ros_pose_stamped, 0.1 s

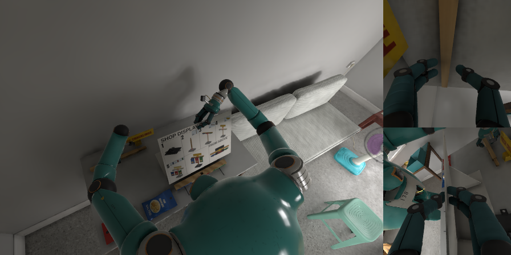R 425 -128 294, -32 79 -53, 86 1 -51, 0, tips 0 -6 145, 12 6 146, -12 8 146. L 589 300 39, 2 38 -92, -100 0 -3, 34, tips 0 26 145, 12 -25 146, -12 -25 146. Base. Camera 45 200 968, 47 -35 -81, -50 -86 9
right_pose: {position: {x: 0.4247, y: -0.1278, z: 0.2942}, orientation: {x: -0.692, y: -0.534, z: -0.131, w: 0.467}}
right_gripper: {position: 0.0000}
right_thumb: {thumb_x: 0.0000, thumb_y: -0.0065, thumb_z: 0.1445}
right_index: {index_x: 0.0115, index_y: 0.0063, index_z: 0.1458}
right_middle: {middle_x: -0.0115, middle_y: 0.0082, middle_z: 0.1462}
left_pose: {position: {x: 0.5891, y: 0.3002, z: 0.0391}, orientation: {x: -0.695, y: 0.692, z: 0.129, w: 0.147}}
left_gripper: {position: 0.0338}
left_thumb: {thumb_x: 0.0000, thumb_y: 0.0255, thumb_z: 0.1446}
left_index: {index_x: 0.0115, index_y: -0.0254, index_z: 0.1457}
left_middle: {middle_x: -0.0115, middle_y: -0.0254, middle_z: 0.1457}
base: {forward: 0.0000, left: 0.0000, turn_left: 0.000}

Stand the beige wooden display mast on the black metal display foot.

right_pose: {position: {x: 0.4247, y: -0.1280, z: 0.2951}, orientation: {x: -0.692, y: -0.533, z: -0.131, w: 0.468}}
right_thumb: {thumb_x: 0.0000, thumb_y: 0.0196, thumb_z: 0.1263}
right_index: {index_x: 0.0115, index_y: -0.0154, index_z: 0.1339}
right_middle: {middle_x: -0.0115, middle_y: -0.0159, middle_z: 0.1331}
left_pose: {position: {x: 0.5896, y: 0.3016, z: 0.0251}, orientation: {x: -0.695, y: 0.692, z: 0.128, w: 0.150}}
left_gripper: {position: 0.0185}
left_thumb: {thumb_x: 0.0000, thumb_y: 0.0145, thumb_z: 0.1416}
left_index: {index_x: 0.0115, index_y: -0.0164, index_z: 0.1437}
left_middle: {middle_x: -0.0115, middle_y: -0.0164, middle_z: 0.1437}
base: {forward: -0.0001, left: -0.0001, turn_left: 0.000}
